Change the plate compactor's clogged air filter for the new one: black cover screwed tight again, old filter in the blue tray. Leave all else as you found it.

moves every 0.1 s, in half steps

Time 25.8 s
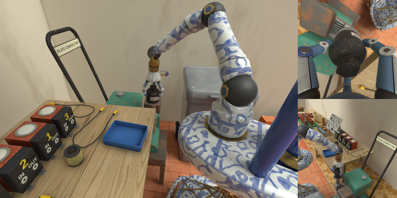C533 R508627463500600500499500400078t500453646i542522647m460523647e567516434

R500490500500380500500e534524525
R500490500500398500500
R500490500500420503500
R501490499501454501500
hold
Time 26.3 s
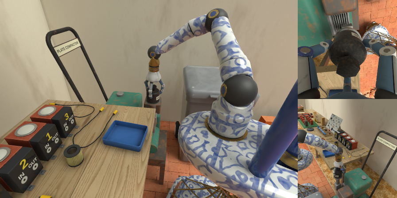C533 R508626463500600500572500431078t500453646i541523647m460523647e573521439

R500490500500498500500
hold
hold
R500492500501504501500t500510499i487491497m512492497
R500494500501506501500t500503500i496497500m504497500
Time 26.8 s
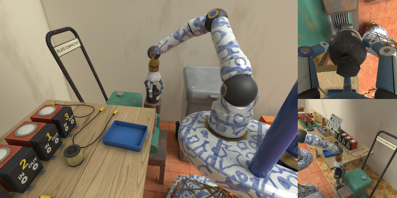C533 R508627463500600500572500431078t500453646i542523647m460524647e573521439

R500494500500506500500t500499500i500501500m499500500
R500496500499506501500t500499500i501501500m499500500
Rt500498500i501501500m498500500
R501500499500508500500t500497500i501501500m498500500
R501502499499530499500t500494500i504503500m495502500
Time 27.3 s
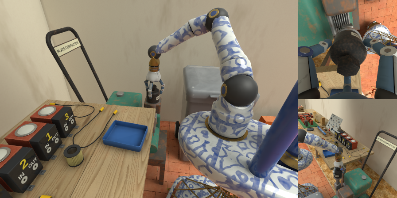C533 R507626463500600500568501427083t500451647i544525647m457525647e573520439

R501502499499558499500t500491500i508505500m492505500
R500500500499588499500i506504500
R500500500499610499500i504502499
R500500500499620499500m498501499
R500500500500624500500e473480476
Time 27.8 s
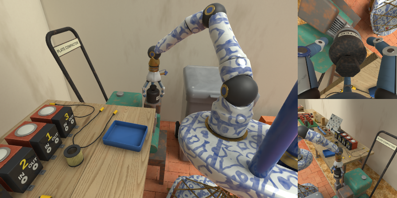C533 R508626463500600500494500400100t500442647i550529647m450529647e567516434

R500500500501624499500
R501498499499622499500
R499498499499622499500
R500500500499622499500
R500500500499622499500
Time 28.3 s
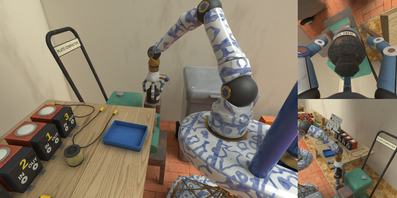C533 R508626462500600500408500462101t500442647i551529647m449529646e559511428

R500500500500622500500
R500498500500622500500e475490480
R500500500499622499500
R500500500499622499500
R500500500499622499500
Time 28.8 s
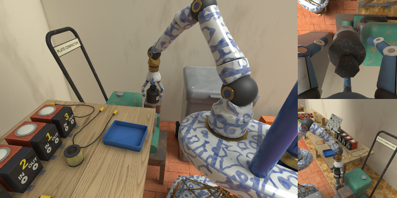C533 R508626463500600500425500566101t500442647i551529647m449529646e551509422

R500498500500622500500
R500500500500622500500
R500500500500622500500
R500500500499622499500
R500500500499622499500
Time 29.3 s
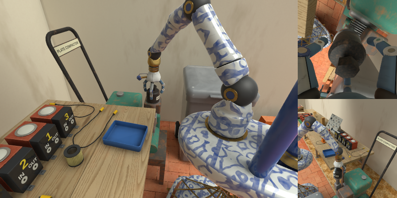C533 R508626462500600500526500597101t500442647i551529647m449529646e543508416

R500500500500622500500
R500500500500622500500e476502479
R500500500500622500500
R501500501499622499500
R501500499499622499500
